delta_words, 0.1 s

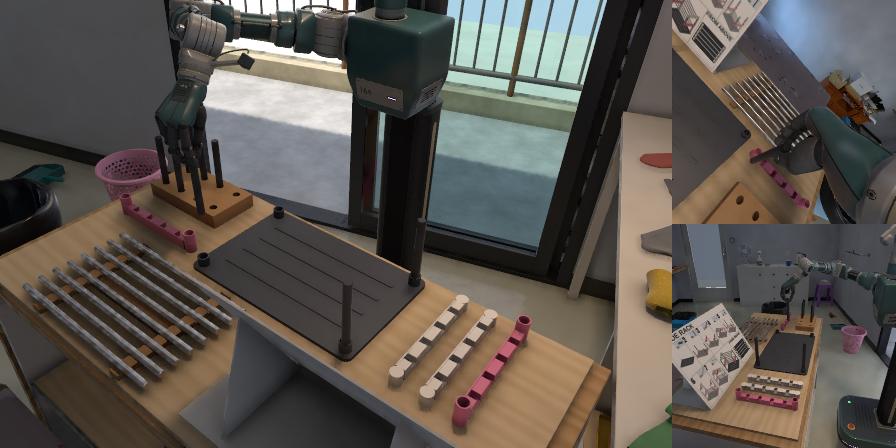R -268 532 976, 1 100 1, -38 1 -93, 9, tips 15 36 125, 23 58 126, 6 61 126, -10 41 62, -21 40 57. Base. Camera 1536, 1 58 82, 100 -2 0

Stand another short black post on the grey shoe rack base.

R right 1 down 12 near 47 tipaway 0 close 9t500505499i500499499m500497498r500500500l500500500 B500500500
